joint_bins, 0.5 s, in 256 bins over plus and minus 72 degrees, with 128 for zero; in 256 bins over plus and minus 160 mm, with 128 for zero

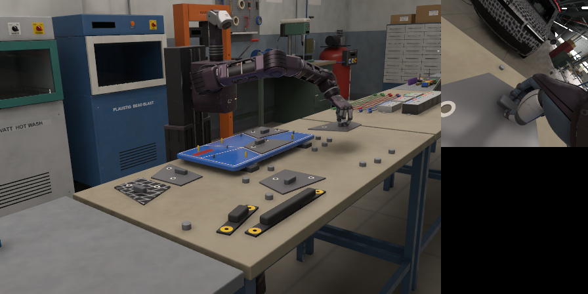R joints 106 3 -117 73 75 -73 101, 607 25 105, 1 0 -100, 90 -44 0, 13, tips 13 22 104, 20 48 105, 5 48 105, -8 34 48, -18 35 43. Torso joints 627. Base. Camera 883 -1679 468, -43 87 -26, 90 43 -3

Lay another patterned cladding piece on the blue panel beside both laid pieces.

131 126 124 132 132 127 136 1 128 128 128 128 128 128 128 128 128 127 129 127 128 128 128 128 128 128 128
